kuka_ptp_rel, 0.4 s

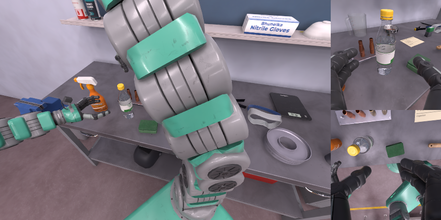R joints 30 1 -14 15 30 37 127, 477 -235 319, 0 0 -100, -81 -59 0, 50, tips 0 -34 145, 12 33 147, -12 33 146. L joints -11 9 27 28 39 18 -38, 554 -75 154, 7 -97 -21, -100 -7 -1, 95, tips 0 56 146, 12 -55 147, -12 -55 147. Camera 15 -48 592, 56 -41 -72, -60 -80 0

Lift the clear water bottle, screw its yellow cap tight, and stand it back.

END
